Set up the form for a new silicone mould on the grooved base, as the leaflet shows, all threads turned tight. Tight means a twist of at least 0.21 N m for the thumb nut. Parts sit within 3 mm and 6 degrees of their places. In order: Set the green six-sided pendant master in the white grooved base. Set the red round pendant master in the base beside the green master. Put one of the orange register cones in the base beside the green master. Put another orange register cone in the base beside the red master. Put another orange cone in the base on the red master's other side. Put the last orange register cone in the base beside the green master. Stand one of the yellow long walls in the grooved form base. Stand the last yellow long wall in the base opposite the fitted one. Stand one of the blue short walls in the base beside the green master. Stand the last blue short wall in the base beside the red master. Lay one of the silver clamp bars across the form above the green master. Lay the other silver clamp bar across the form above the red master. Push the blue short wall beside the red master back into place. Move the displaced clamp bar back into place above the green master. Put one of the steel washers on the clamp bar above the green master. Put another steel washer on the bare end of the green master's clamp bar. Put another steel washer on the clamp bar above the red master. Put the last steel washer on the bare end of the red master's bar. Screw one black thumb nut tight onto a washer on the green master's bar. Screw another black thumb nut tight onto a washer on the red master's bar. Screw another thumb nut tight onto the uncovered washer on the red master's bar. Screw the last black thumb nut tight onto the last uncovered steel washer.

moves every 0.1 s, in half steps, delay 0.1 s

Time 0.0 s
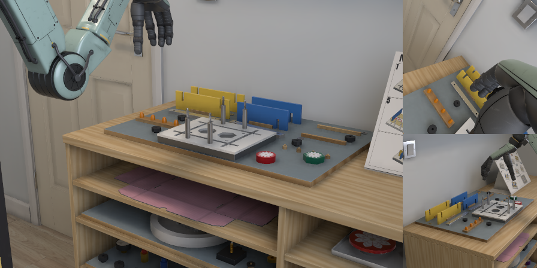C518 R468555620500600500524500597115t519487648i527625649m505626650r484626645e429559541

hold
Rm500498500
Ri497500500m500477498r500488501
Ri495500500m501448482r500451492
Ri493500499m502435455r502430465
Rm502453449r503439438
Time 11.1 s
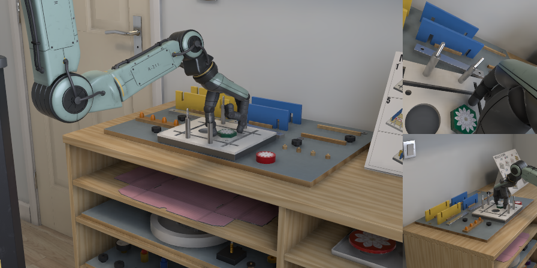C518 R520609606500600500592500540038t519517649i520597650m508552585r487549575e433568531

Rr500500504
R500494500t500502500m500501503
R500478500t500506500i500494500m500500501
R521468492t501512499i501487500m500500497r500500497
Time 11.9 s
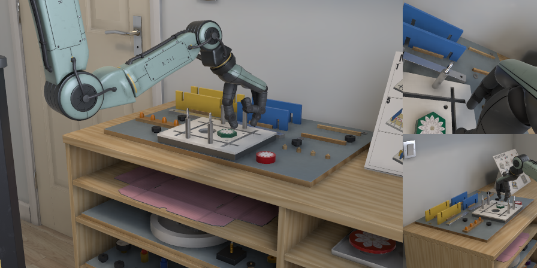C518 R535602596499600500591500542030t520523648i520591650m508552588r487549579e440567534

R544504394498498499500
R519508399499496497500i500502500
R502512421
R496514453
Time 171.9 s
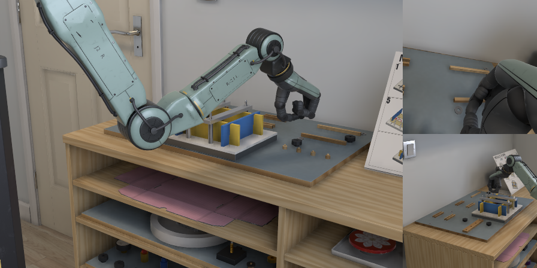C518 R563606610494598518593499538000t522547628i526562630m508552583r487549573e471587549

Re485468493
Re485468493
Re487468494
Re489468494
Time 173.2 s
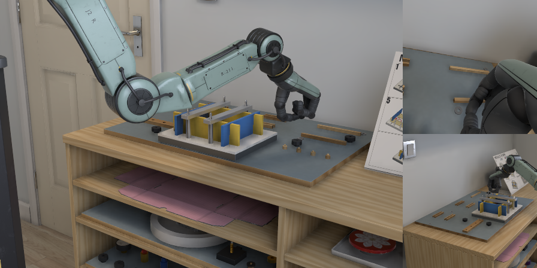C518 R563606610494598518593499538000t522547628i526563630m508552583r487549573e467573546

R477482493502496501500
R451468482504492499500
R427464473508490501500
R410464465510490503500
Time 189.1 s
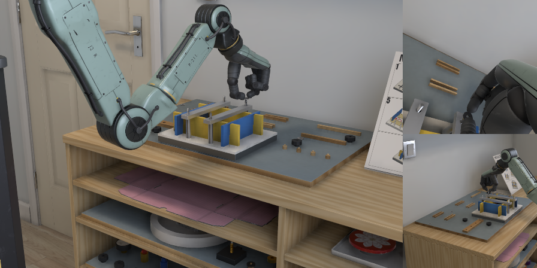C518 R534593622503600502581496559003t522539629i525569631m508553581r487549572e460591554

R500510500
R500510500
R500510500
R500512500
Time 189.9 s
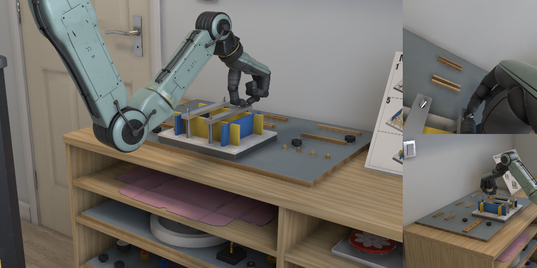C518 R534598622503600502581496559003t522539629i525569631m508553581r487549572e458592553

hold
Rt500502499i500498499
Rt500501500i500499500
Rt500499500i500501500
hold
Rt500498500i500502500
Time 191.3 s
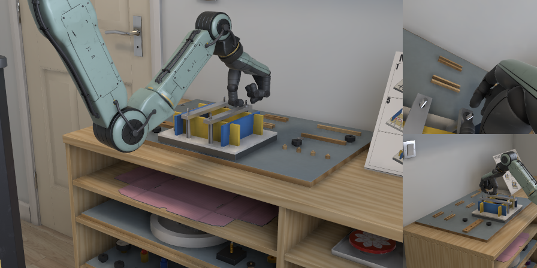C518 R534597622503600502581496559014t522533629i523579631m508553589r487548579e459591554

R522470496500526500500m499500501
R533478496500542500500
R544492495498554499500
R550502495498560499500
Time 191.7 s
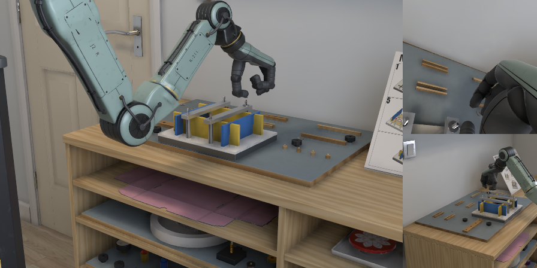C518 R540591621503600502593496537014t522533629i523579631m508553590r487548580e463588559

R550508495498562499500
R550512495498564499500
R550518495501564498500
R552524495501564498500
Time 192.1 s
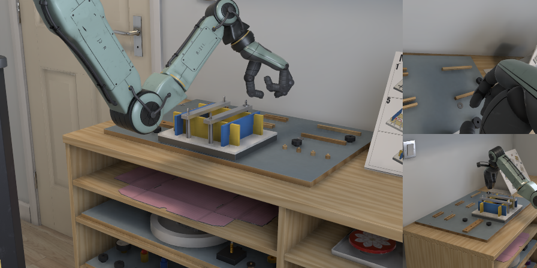C518 R551593619503600500599497490014t522533629i523579631m507553590r487548580e469583568

R552530493498562499500
R549538492498558499500
R542548494498552499500
R535554494499546497500
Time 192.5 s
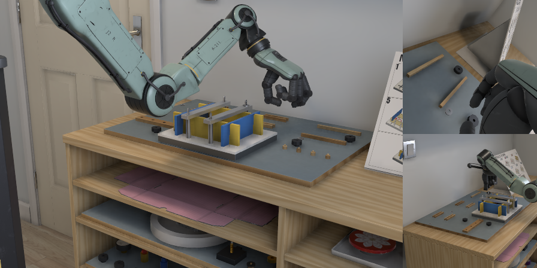C518 R562601618502600498584497446014t522533629i523579631m507553590r487548580e477574575

R524556497501530498500
R513552498500516500500
R504536499
R502516501
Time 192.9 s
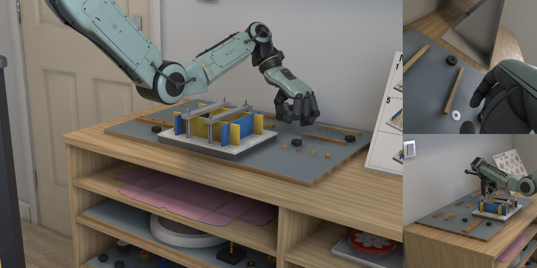C518 R567612617502600497572496430014t522533629i523579631m507553590r487548580e480571577

hold
hold
R500500500
hold
R500502500
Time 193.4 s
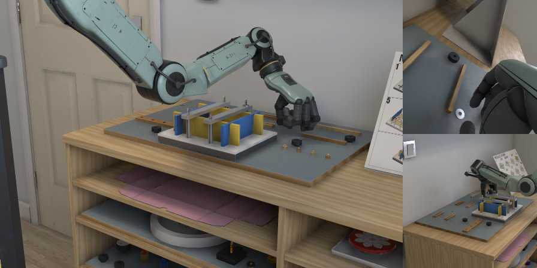C518 R567614617502600497572496430014t522533629i523579631m507553590r487548580e480571577

R511516497503500499500
R521528492
R517526493
R507516498
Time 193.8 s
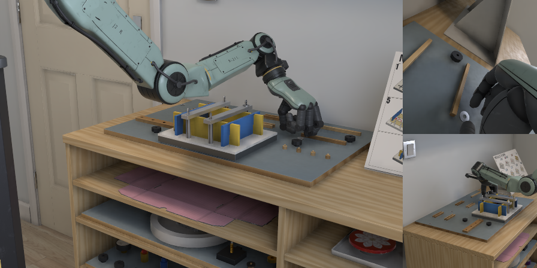C518 R570618616503600498572497430014t522533629i523579631m507553590r487548580e481571577

R500510500
R498510499
hold
R500504500
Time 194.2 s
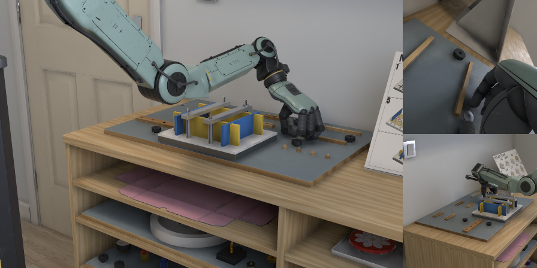C518 R570620616503600498572497430014t522533629i523579630m507553590r487548580e481571576

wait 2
Rt500503500i500497500
Rt500505500i500495500
hold
Ri500495500
Ri500495500
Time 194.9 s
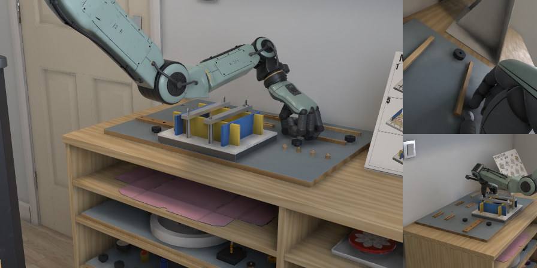C518 R570620616503600498572497430008t522537629i524576630m507553590r487548580e481571576

Ri501495500
Rt500502500i501495500
Rt500502500i501495500
Rt500503500i500495500
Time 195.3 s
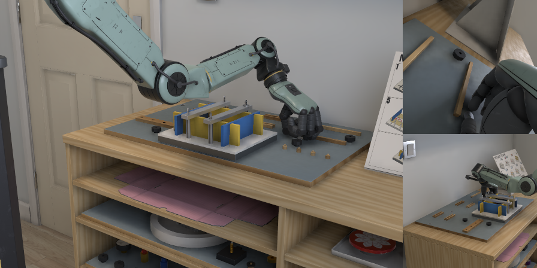C518 R570620616503600498572497430004t522539629i525571631m507553590r487548580e481571576

Rt500504500i500495500
Rt500501499i500499499m500500499
Rt501503498i501497498m501500496r500500497
R498500499r500500496
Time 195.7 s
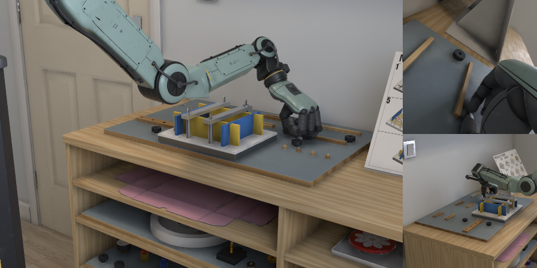C518 R570620616503600498572497430003t522539629i524569631m507552589r487548580e481570576

R498488499t501504498i501495498m500500496
R494470498500496500500m500500496r500500496
R489450494500492500500
R480444490500484500500m500500496r500500497
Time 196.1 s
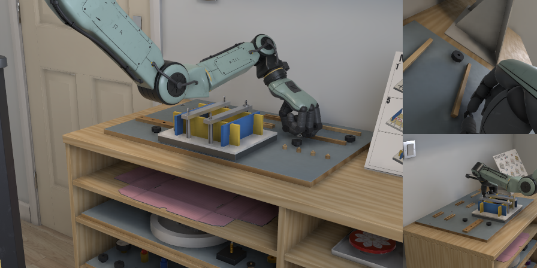C518 R569616616503600498573497432003t523539629i525569631m508553584r487548575e480572575

R469448486500476500500m500500496r500501497
R459452483498472499500
R456454480498468499500m500501497r500501498
R449462476499462502500r500501498
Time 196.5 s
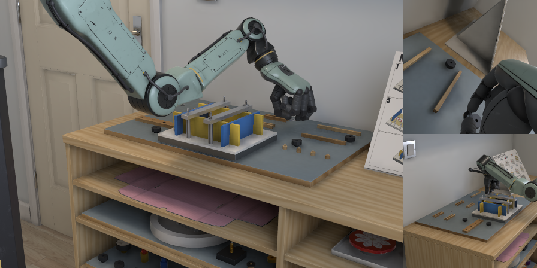C518 R563605613504600499583496444003t523539629i525569631m508553580r487549571e475578571

R443468474499458502500
R438470472500454500500
R432472468500448500500
R425476466499444502500
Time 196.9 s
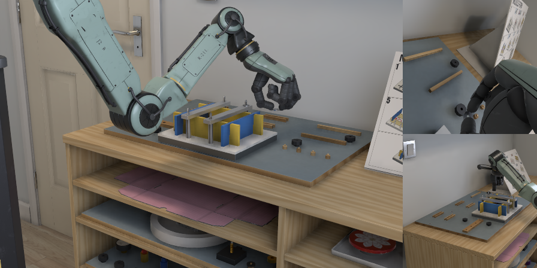C518 R549596607505600500597496478004t523539629i525569631m508554578r487550570e462589558

R419480464499440502500
R418482461499436502500
R418486461499436502500
R417490463499438502500
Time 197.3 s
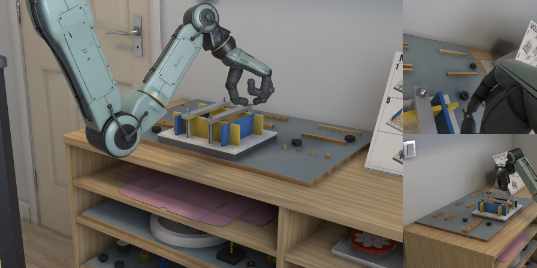C518 R531592599504600501597496525004t523539629i525569631m508554578r487550570e451595545

R419496464499438502500
R425500466499442502500
R441506473499456502500
R459512483499468502500
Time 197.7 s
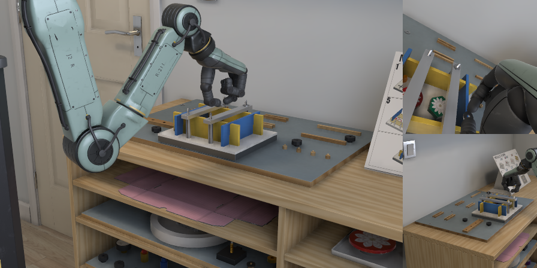C518 R514591591504600502577495564004t523539629i525569631m508554578r487550570e441598535

R480514491
R495512496501496503500
hold
R500502500499500502500
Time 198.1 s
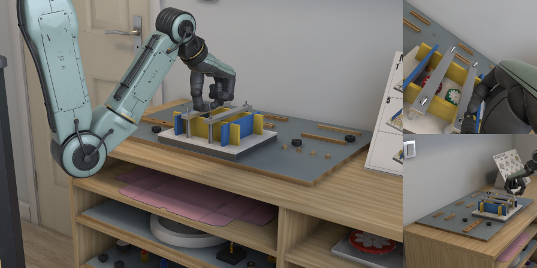C518 R510593590503600503570495572004t523539629i525569631m508554578r487550570e438599533

hold
hold
R501500503
R504502501
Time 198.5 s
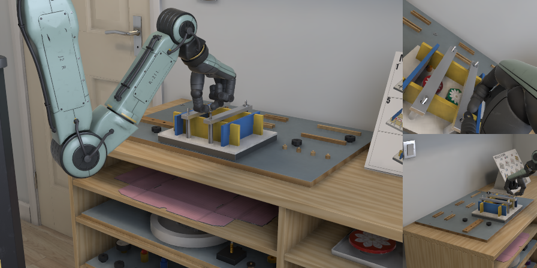C518 R510593590502600503570496572004t523539629i525569631m508554578r487550570e439599533

R504506501
R502508501
R500510500
R498512499
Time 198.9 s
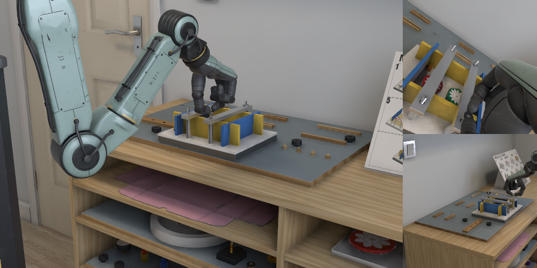C518 R510595590502600503570496572004t523539629i525569631m508554578r487550570e438599533

R500512500
R500512500
R500510500
R500508500
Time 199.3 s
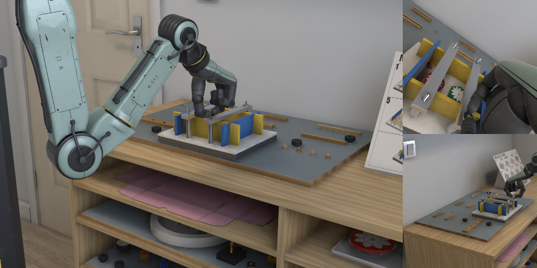C518 R510597590502600503570496572003t523539629i525569631m508554578r487550570e436599531

hold
hold
hold
Rt500502499i500498499
Rt500501500i500499500
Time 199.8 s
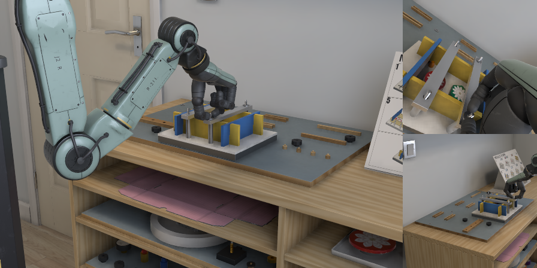C518 R510598590502600503570496572004t523539629i525569631m508554578r487550570e436599531

Rt500499500i500501500
hold
Rt500498500i500502500
Rt500496500i499506500m500499504r500499504
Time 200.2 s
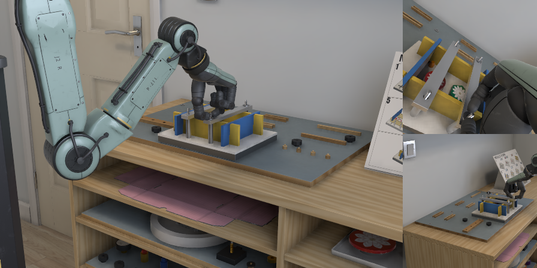C518 R510598590502600503570496572005t523538629i525570631m508554578r487550570e436599531

Rt500493502i499509500m500500507r500499506
Rt500495500m500500507r500499507
Rt500499500i499504500m500500507r500499506
Rt500501499m500499505
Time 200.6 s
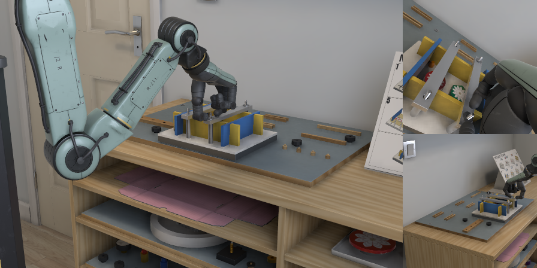C518 R510598590502600503570496572015t522532629i524578631m508553585r487549576e436599531

R500492500
R500476500m500500502r500500501
R502460515r500500501
R506450540
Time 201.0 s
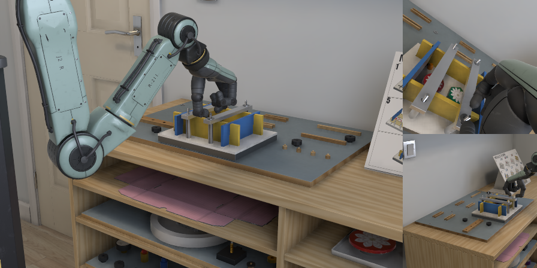C518 R510593591503600503570496572013t522534629i523579631m508553589r487548579e440598534

R514456569
R519476598
R520492615
R519502619
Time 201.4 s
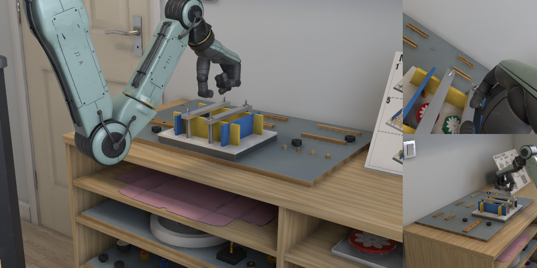C518 R514587611502600502570497572013t522534629i523579631m508553589r487548580e452595547

R520512617
R521518618
R522524616
R520530615
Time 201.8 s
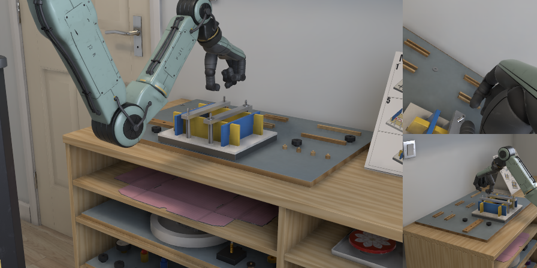C518 R519591637502600502570498572013t522534629i523579631m508553590r487548580e458589561

R519536613
R519542611
R520552603
R518564596503500499500
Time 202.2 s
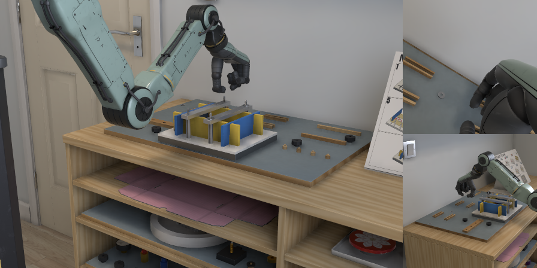C518 R524600662502600501570498572013t522534629i523579631m508553590r487548580e461583574

R513566573
R508562542
R505550516
R503530503
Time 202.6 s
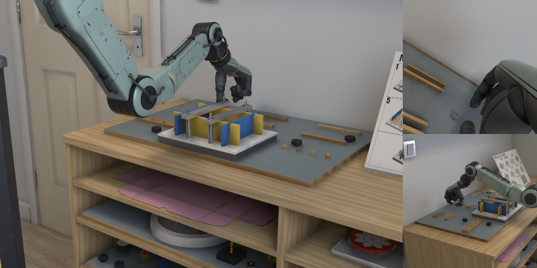C518 R526612673502600502570498572013t522534629i523579631m508553590r487548580e462580578

R501514498
hold
hold
hold
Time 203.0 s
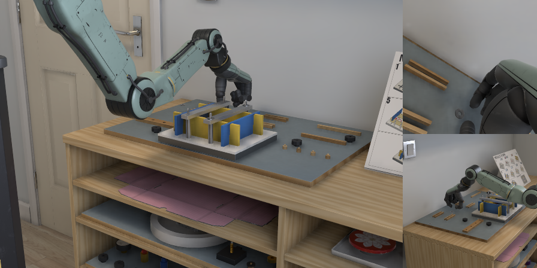C518 R526614673502600502570497572013t522534629i523579631m508553590r487548580e462580577

R505516512
R507528523
R505524518
R500516506501500498500
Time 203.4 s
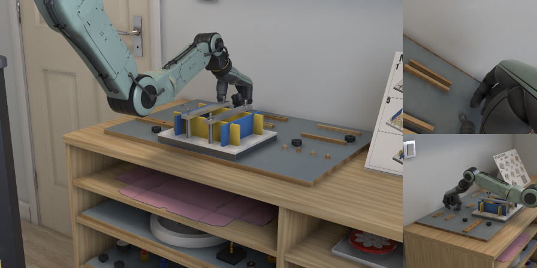C518 R527618676502600502570497572013t522534629i523579631m508553590r487548580e462579579

R498512499
R499510497
hold
hold
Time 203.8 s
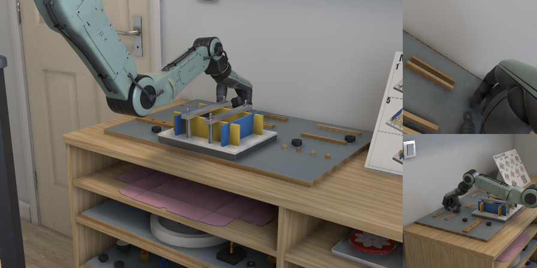C518 R527620677503600503570496572013t522534628i523579631m508553590r487548580e462579579

Rt500503500i501496500
Rt500505500i501495500
hold
Ri500495500
Ri500495500
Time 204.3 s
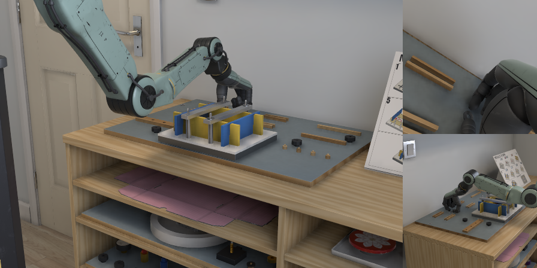C518 R527620677503600503570496572007t522538628i524574631m508553590r487548580e462579579

hold
Rt500502500i501495500
Rt500503500i501495500
Rt500503500
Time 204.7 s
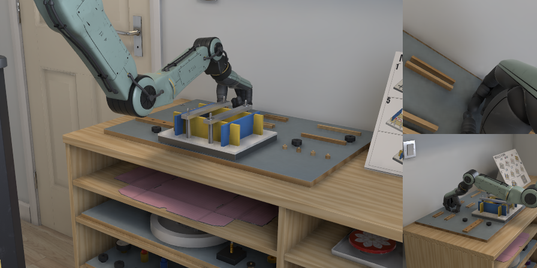C518 R527620677503600503570496572003t523539629i525569631m508553590r487548580e462579579

R500504500t500500499i500499499
Rt500503498i500497498m500500497r500501498
Rm500499496r500500496
R499498497t500504499i500496499
R499490496m500500496r500500496
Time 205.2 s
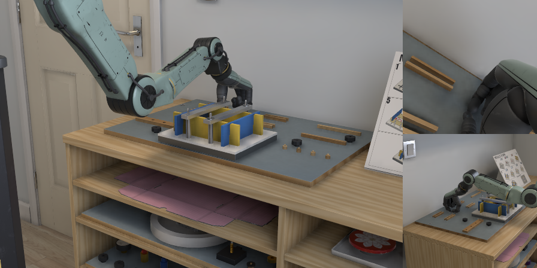C518 R527620677503600503570496572003t522539628i524569631m508552586r487549577e462579579

R498474485i501496498m500500496r500500497
R494460465t500503499i501497498m500500496r500500497
R491448443m500500497r500501498
R490436426
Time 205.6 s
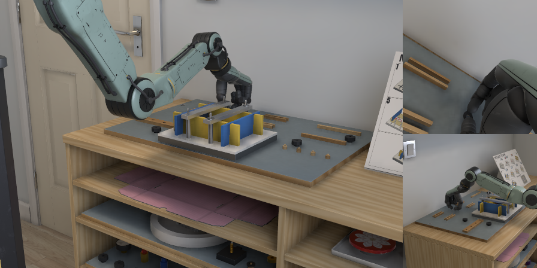C518 R526614671503600503570496572003t522539629i525568631m508552582r487549573e461583574

R488430412t500504498m500501499r500501499
R486430405t500505498i500496498m500501499r500501499
R487434402m500501498r500501498
R486438399
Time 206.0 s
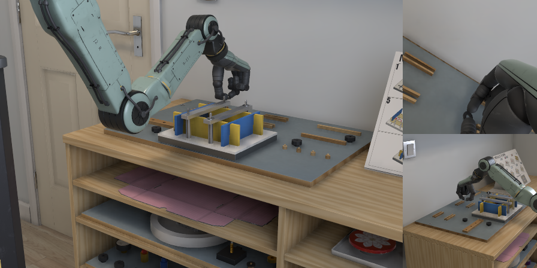C518 R523598651504600504570495572003t522539629i524568631m508553580r487550572e458588565

R487454410
R490484432m500500499r500500499
R495504456
R500510481
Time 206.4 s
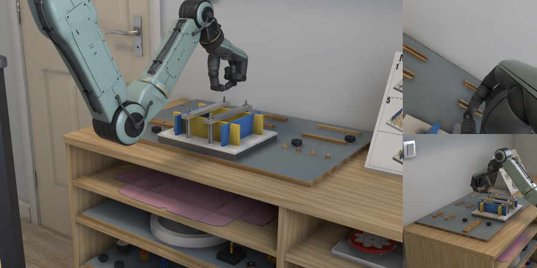C518 R520591634503600504570495572003t522539629i524568631m508554578r487551570e456591557

R499510496i501496499
R500506500497500501500t500504498i500497499m500500501r500500501
Rm500499502r500500502
Rm500499503r500499502
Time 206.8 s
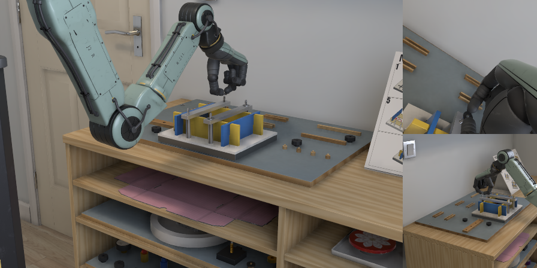C518 R520593632503600502570497572003t522539629i524569631m508553579r487550570e456591557

Rr500499502
hold
R501502503
R501506503
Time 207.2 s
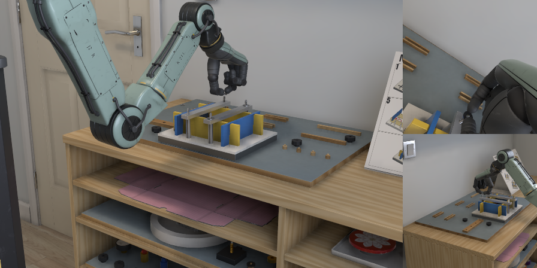C518 R520593633503600502570497572003t522539629i524569631m508552581r487549572e456591557

R502508501
R500508500
R500510500
R500512500
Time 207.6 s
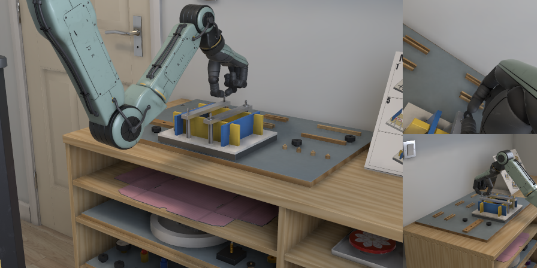C518 R520595633503600502570497572002t522539628i524568631m508552581r487549572e456592556

R500514500
R500512500
R500510500
R500506500
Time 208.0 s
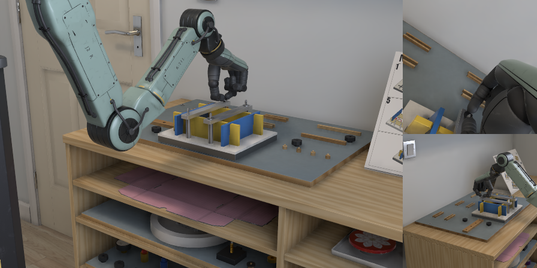C518 R520598633502600502570497572002t522539628i524569631m508552581r487549572e455592555

hold
hold
Rt501502500m500500501
Rt500501500i500499500
Rt500499500i500501500m500500499
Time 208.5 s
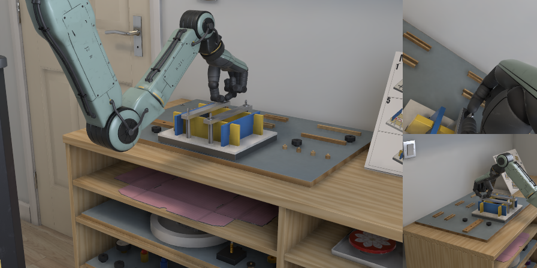C518 R520598633503600502570497572002t522539629i524568631m508552581r487549572e454592555

Rm500500499
Ri500502500
Rt500498500i500503500m500500501r500500501
Rt500495500i499507500m500500505r500499504
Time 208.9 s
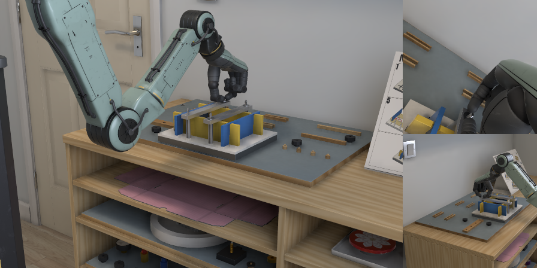C518 R520598633503600502570497572003t522539629i524569631m508552581r487549572e454592555

Rt500493500i499509499m500500506r500499505
Rt500495500m500500506r500499505
Rt500499500m500500504
R500498500r500500502
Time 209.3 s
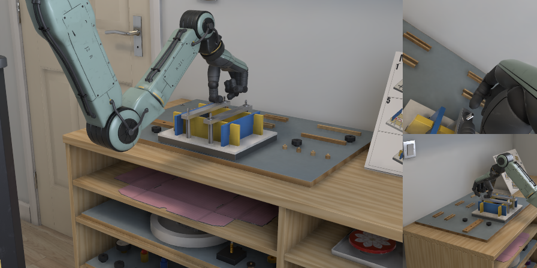C518 R520598633503600502570497572014t522532629i523579630m508552587r487548578e454592555

R500486500
R497474503r500500501
R486476525500496500500m500500501
R474486557500490500500
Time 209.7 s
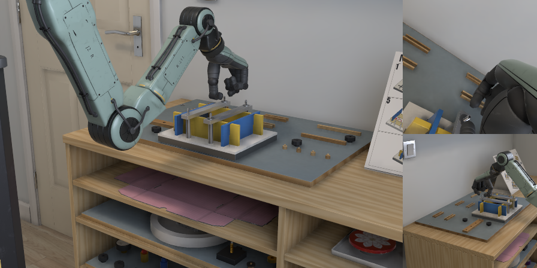C518 R519594634503600502569496572013t522533629i523579630m508552589r487548579e456591558

R461502582500488500500
R454516599500486500500
R450524604500484500500
R450528604502486501500
